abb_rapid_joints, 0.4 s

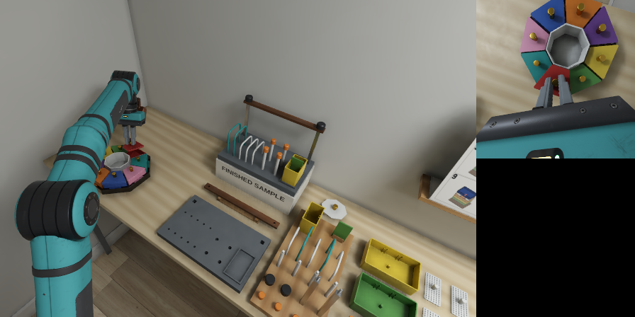R joints -13 32 62 3 105 8, 874 192 107, -33 -2 -94, -8 100 1, 13. Base. Camera 151 -287 764, 73 5 -68, 13 -99 7
MoveAbsJ [-12.5,32.1,62.1,3.1,104.7,8.1], vmax, fine, tool0;
g_MoveTo 12.6;
Set_base [0.0,0.0,0.0];

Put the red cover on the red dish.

MoveAbsJ [-12.4,32.3,64.5,3.0,102.1,7.9], vmax, fine, tool0;
g_MoveTo 0.5;
Set_base [0.1,0.0,0.0];
